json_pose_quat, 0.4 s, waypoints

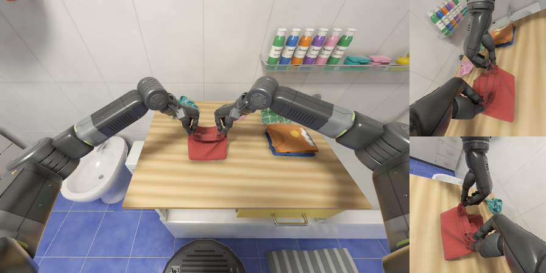R 512 -71 951, -5 0 -100, 67 74 -4, 0, tips 16 39 125, 21 52 126, 6 52 125, -13 47 121, -28 49 109. L 513 56 948, -5 0 -100, -68 73 3, 0, tips 15 -40 126, 22 -52 126, 7 -50 126, -13 -47 121, -27 -49 109. Base. Head 0 45. Camera 97 0 1373, 67 0 -74, 0 -100 0
{"right": {"position": [0.512, -0.071, 0.951], "rotation": [0.023, -0.359, -0.933, 0.011], "gripper": 0.000, "thumb": [0.016, 0.039, 0.125], "index": [0.021, 0.052, 0.126], "middle": [0.006, 0.052, 0.125], "ring": [-0.013, 0.047, 0.121], "little": [-0.028, 0.049, 0.109]}, "left": {"position": [0.513, 0.056, 0.948], "rotation": [0.024, 0.367, -0.930, -0.008], "gripper": 0.000, "thumb": [0.015, -0.040, 0.126], "index": [0.022, -0.052, 0.126], "middle": [0.007, -0.050, 0.126], "ring": [-0.013, -0.047, 0.121], "little": [-0.027, -0.049, 0.109]}, "base": [0.000, 0.000, 0.000], "head": [0.002, 0.784]}

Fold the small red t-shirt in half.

{"right": {"position": [0.573, -0.071, 0.934], "rotation": [0.060, -0.357, -0.932, 0.025], "thumb": [0.021, 0.082, 0.100], "index": [0.019, 0.027, 0.113], "middle": [0.005, 0.040, 0.119], "ring": [-0.013, 0.048, 0.121], "little": [-0.027, 0.049, 0.109]}, "left": {"position": [0.575, 0.054, 0.932], "rotation": [0.063, 0.362, -0.930, -0.024], "thumb": [0.021, -0.085, 0.099], "index": [0.018, -0.025, 0.113], "middle": [0.005, -0.038, 0.118]}}
